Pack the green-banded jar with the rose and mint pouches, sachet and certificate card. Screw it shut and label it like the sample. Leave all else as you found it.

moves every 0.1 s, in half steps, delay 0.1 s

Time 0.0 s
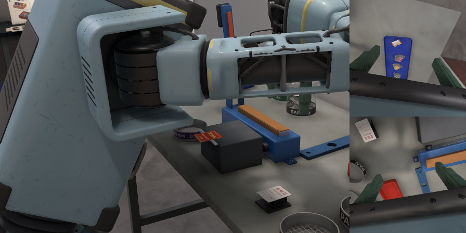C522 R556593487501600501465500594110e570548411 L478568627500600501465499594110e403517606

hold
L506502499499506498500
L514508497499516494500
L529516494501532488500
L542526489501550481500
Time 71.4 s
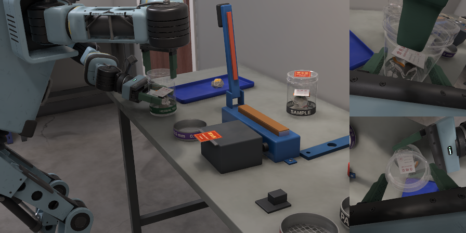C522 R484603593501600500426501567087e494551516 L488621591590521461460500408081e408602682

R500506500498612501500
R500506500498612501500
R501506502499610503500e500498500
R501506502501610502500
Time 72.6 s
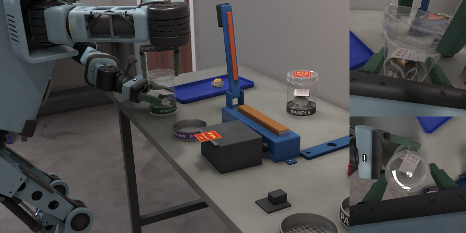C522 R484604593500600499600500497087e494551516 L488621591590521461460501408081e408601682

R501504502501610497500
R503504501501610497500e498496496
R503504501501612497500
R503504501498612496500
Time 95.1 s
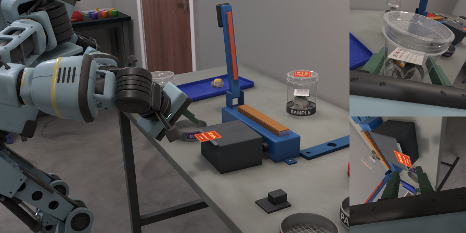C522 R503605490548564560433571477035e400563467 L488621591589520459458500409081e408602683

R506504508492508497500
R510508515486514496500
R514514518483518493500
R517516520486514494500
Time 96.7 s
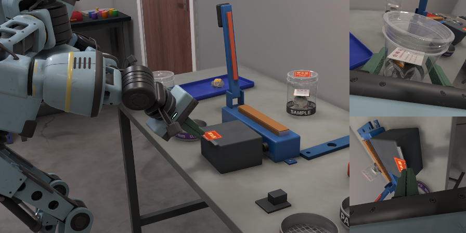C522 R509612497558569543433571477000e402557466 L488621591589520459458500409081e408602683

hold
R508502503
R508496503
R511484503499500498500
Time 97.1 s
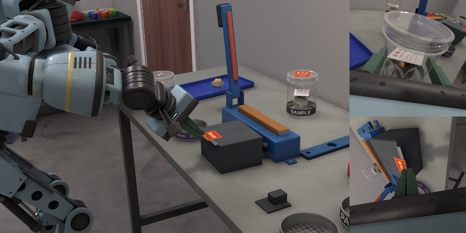C522 R510612497558569543433571477000e402557466 L488621591589520459458500409081e408602683

R508474503
R509464504
R510458506e511488499
R506454515498496501500e506488499
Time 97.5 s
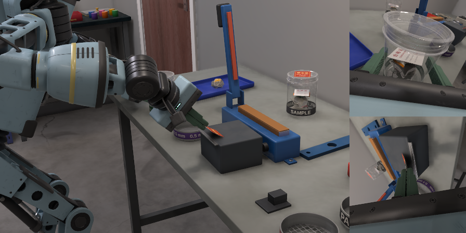C522 R512606498559569543434571476000e404554466 L488621591589520459458500409081e408602683

R498454530496492502500e506482499
R487464557496484505500e512478498
R478476579492476506500e519476497
R473484595492470506500e528478497
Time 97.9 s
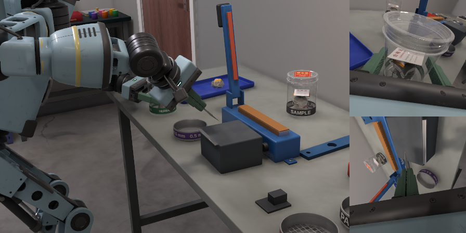C522 R511597507553572545434569469000e405550466 L488621591589520459458500409081e408601683

R468488603492468506500e535482498
R467488605492468506500e545484499
R469490604492468506500e554488499
R470490606494466505500e566494501
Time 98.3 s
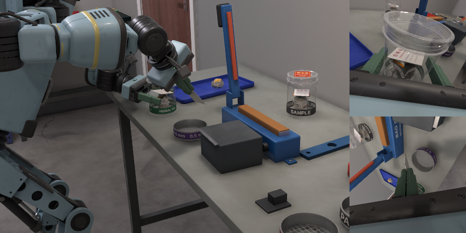C522 R504594529538577551441563449000e413546465 L488621591589520459458500409081e408602683

R470488606496466505500e572498503
R469488604497466506500e581502507
R468488603498466505500e585506512
R469488604498466505500e595510518
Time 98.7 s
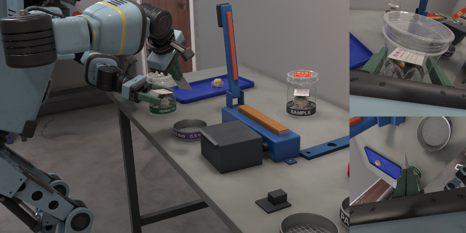C522 R497592552522580555453558434000e428545466 L488621591589520459458500409081e408602683

R469488604498466505500
R469488604500466504500
R468488603502466504500
R468488598505468504500
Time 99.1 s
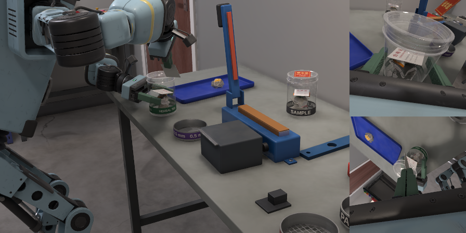C522 R490589574505582558470556423000e450547472 L488621591589520459458500409081e408602683

R473488591505470504500
R481490567504478503500
R488494542501486502500
R494498519
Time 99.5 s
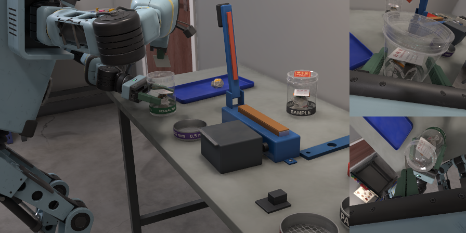C522 R485587591491580559484557420000e469550483 L488621591589520459458500409081e408602683

R498500505502498499500
hold
hold
hold
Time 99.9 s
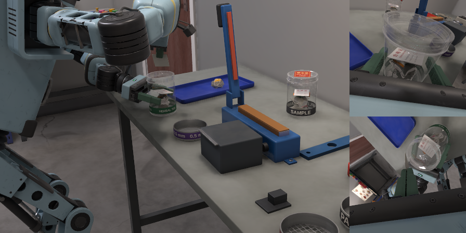C522 R484587592490580559485558420000e471551485 L488621591589520459458500409081e408602683

R498504501
R497510499
R496518500
R495524498498500501500
R495526494492500502500
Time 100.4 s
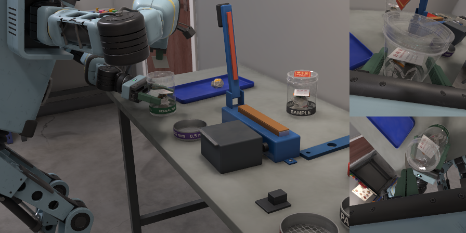C522 R484589593490580559485558420000e471551485 L488621591589520459458500409081e408602683

R497524490484500504500
R498524488478500505500
R498522488477500503500
R498522492477500503500
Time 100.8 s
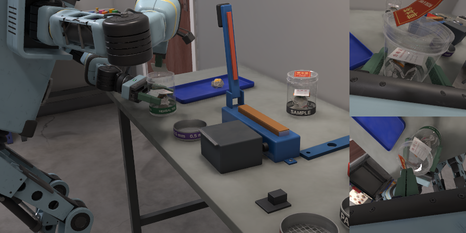C522 R483594591488585551484549414000e473552487 L488621591589520459458500409081e408602683

R500522496480500504500
R501516497486500503500
R500510500492500502500
hold
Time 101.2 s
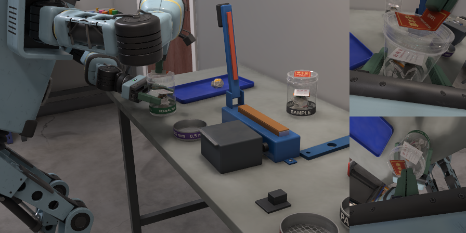C522 R483599589486591538483536408000e478554492 L488621591589520459458500409081e408602683

R500504500
hold
hold
R500502500500500500540
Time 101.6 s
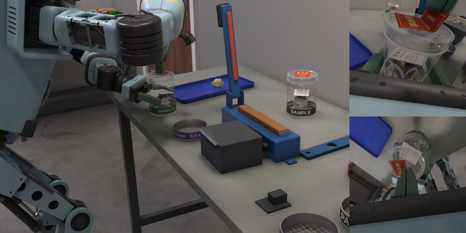C522 R483599589486592537483534408000e479554493 L488621591589520459458500409081e408601683

R500500500500500500540
R499494498500500500535
R500488496
R501488497
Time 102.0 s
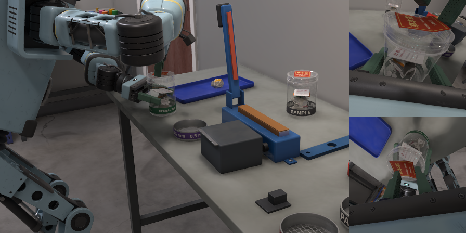C522 R483599589486592537483534408038e479554493 L488621591589520459458500409081e408601683

R499490498
R499488498
R500488500497500499463
R502494504492502497500
